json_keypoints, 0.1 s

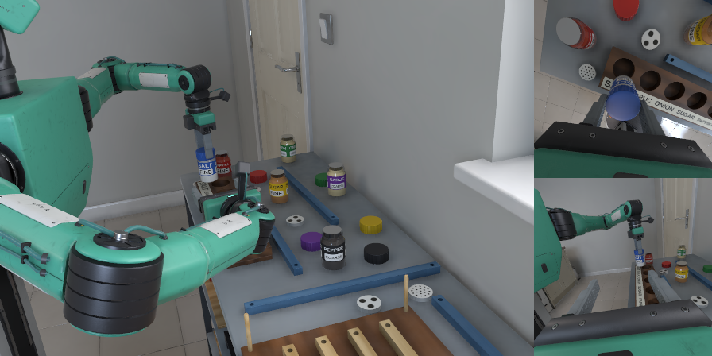R 445 19 201, -37 93 -1, 93 37 -1, 84. L 367 430 146, 1 0 -100, 47 -88 0, 53. Base. Camera 585 -1003 639, -3 92 -38, 100 0 -9
{"right": {"points": [489.0, -92.1, 201.4, 396.4, 0.2, 200.9, 492.6, 38.6, 200.3]}, "left": {"points": [366.6, 429.4, 266.2, 384.3, 397.4, 146.3, 350.2, 461.6, 146.2]}, "base": [0.0, 0.0, 0.000]}

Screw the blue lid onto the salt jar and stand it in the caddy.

{"right": {"points": [488.9, -92.0, 201.4, 396.3, 0.2, 200.9, 492.4, 38.6, 200.3]}, "left": {"points": [380.5, 439.6, 261.3, 395.9, 411.9, 141.4, 366.4, 467.4, 141.2]}, "base": [0.0, -0.1, 0.000]}
